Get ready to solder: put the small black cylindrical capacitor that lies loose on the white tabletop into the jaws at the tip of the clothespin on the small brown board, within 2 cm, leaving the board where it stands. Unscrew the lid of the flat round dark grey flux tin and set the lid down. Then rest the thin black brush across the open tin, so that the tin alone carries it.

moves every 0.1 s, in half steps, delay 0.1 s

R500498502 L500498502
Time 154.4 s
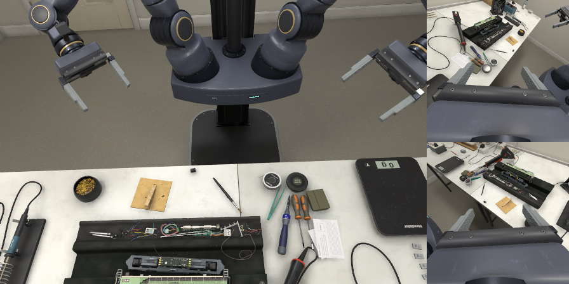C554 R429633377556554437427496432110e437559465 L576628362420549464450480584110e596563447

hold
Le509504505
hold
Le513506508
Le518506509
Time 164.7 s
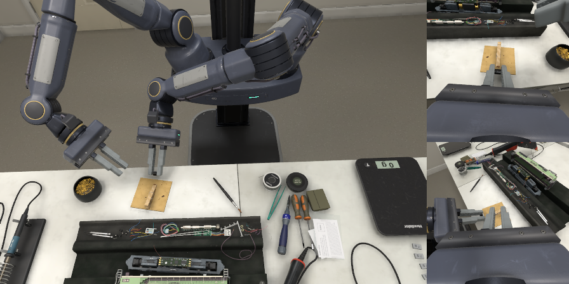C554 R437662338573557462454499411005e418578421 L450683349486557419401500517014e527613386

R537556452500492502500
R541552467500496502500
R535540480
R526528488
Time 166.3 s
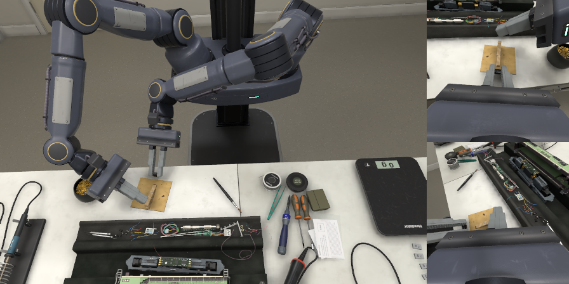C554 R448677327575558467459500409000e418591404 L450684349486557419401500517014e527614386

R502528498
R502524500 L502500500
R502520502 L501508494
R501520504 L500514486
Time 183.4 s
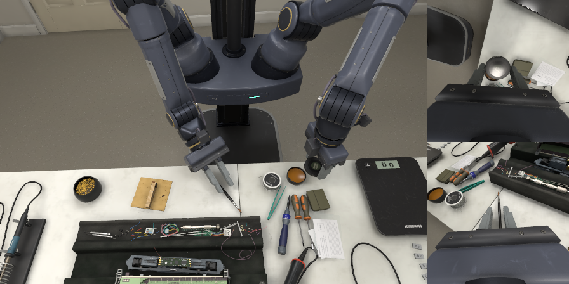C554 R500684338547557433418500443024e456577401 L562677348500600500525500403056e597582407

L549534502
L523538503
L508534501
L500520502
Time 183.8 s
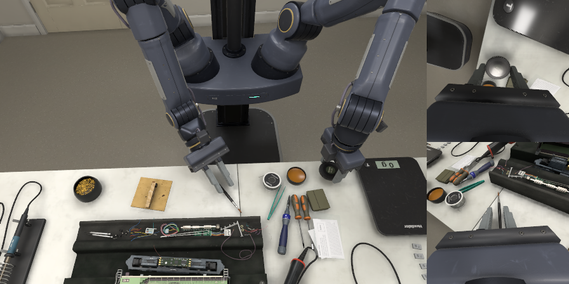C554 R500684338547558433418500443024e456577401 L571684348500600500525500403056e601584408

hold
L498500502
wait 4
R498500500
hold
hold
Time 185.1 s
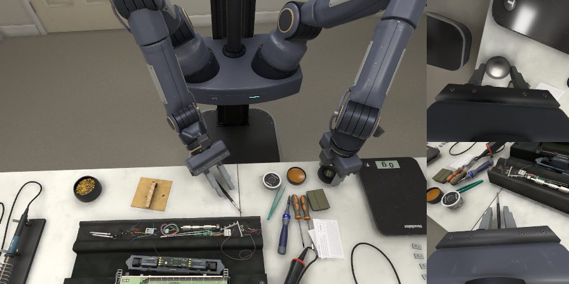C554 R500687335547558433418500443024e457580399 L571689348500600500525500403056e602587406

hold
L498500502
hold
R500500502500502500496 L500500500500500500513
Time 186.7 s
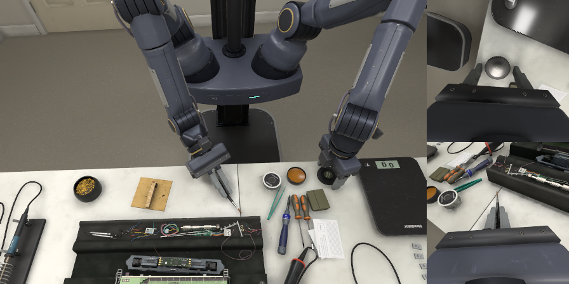C554 R500688335546557432417500443007e458581398 L571690348500600500525500403069e602587405

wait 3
R500478502 L500476502
R503456504 L501450504
R520436509500492500500 L507424507
R539430516500484500500 L518412513
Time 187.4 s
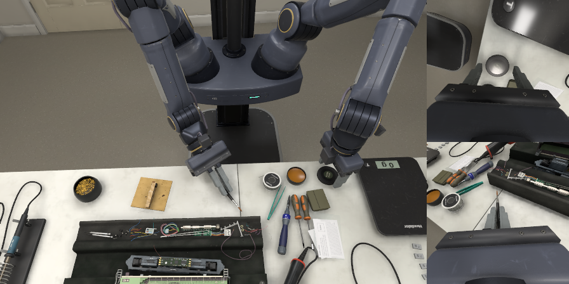C554 R501682336547558433418500443007e456575404 L571682349500600500525500403069e602582410

R560446523500478500500 L539416526
R582470530500470500500 L557426538
R590488532500466498500 L568444544
R588496535500466498500e490520477 L568456544
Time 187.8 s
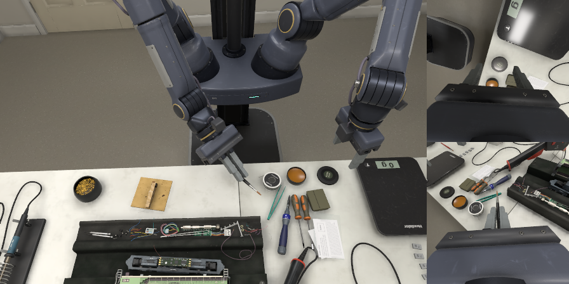C554 R513672340557558441428500431007e454572407 L579667353500600500525500403069e603576421

R586496533500468500500e492524473 L552470534
R586498533500468500500e493528469 L534480523
R582504532500470500500e494536462 L518490511
R571512527500474498500e498540460 L505496505
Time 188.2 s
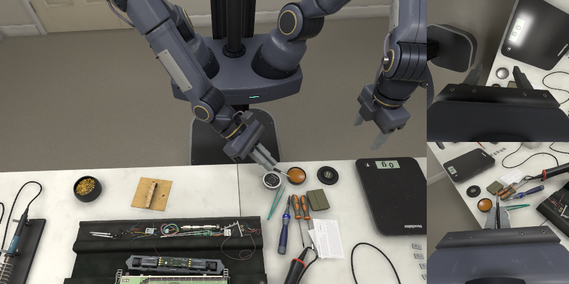C554 R535672348571558459450500414007e452579400 L591660361500600500525500403069e604571433

R549520517500482498500e507534467
R526524508500492500500
R509514503
R500504502
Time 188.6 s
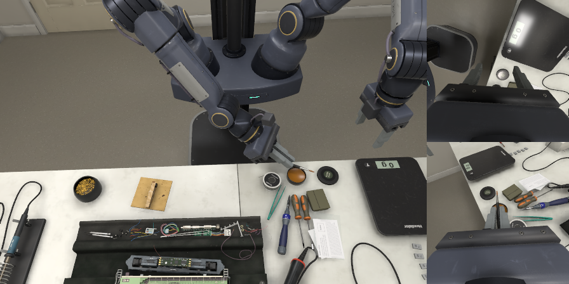C554 R544676351575558467459500409007e455583396 L591660361500600500525500403069e604571433

hold
hold
R513510494
R526522486
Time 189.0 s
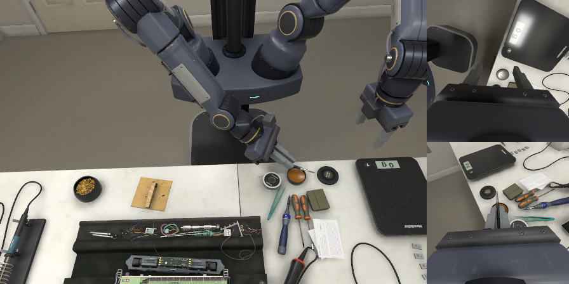C554 R545677350575558467459500409007e457585394 L591660361500600500525500403069e604571433

R526526486
R519522489
R508516497
R502514500
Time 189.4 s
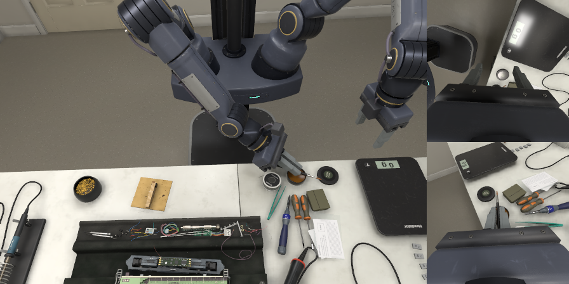C554 R550682348575558467459500409007e462588392 L591660361500600500525500403069e604571433

hold
R498500502500500500519
hold
hold
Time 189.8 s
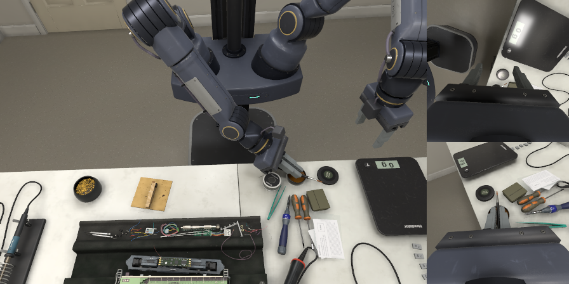C554 R550684347575558467459500409007e463589391 L591660361500600500525500403069e604571433

hold
R498496502
R494480503
R489460506500500498534
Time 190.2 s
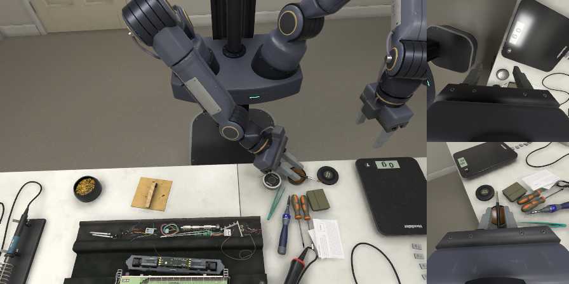C554 R550684347575558467459500409026e463589391 L591660361500600500525500403069e604571433

R481444509
R474438514
R468434517
R466434517
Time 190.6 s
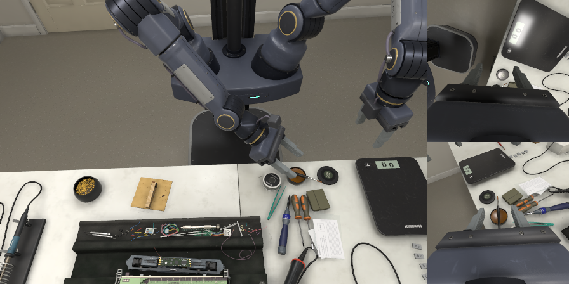C554 R546673349575557467459500409060e454584395 L591660361500600500525500403069e604571433

R470442515e389538501
R477458510e417540497
R487476506500498500500e455524499
Re486510498
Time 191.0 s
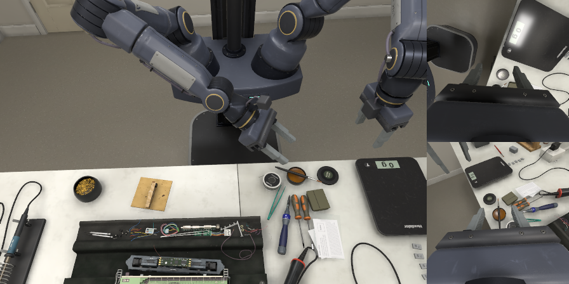C554 R540660352575557467459500409060e432588398 L591660361500600500525500403069e604571433

hold
hold
hold
hold
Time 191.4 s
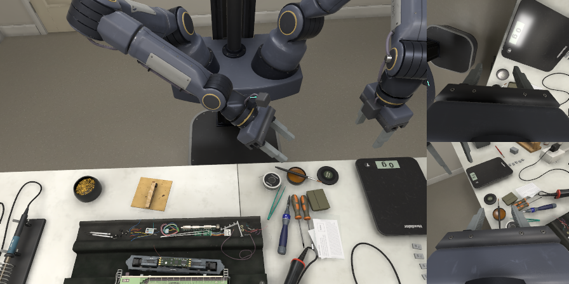C554 R540660352575557467460500408060e432589397 L591660361500600500525500403069e604571433

hold
hold
hold
hold
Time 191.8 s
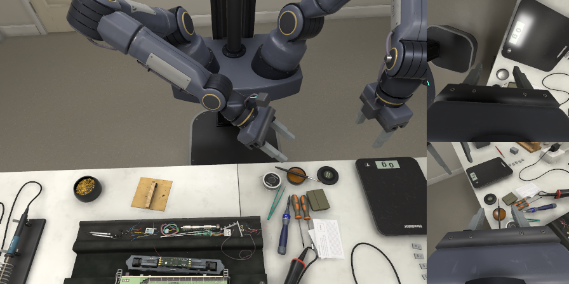C554 R540660352575557467460500408060e432589397 L591660361500600500525500403069e604571433

hold
hold
hold
hold
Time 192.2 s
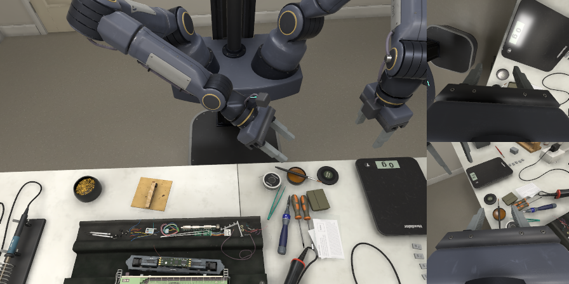C554 R540660352575557467460500408060e432589397 L591660361500600500525500403069e604571433

done
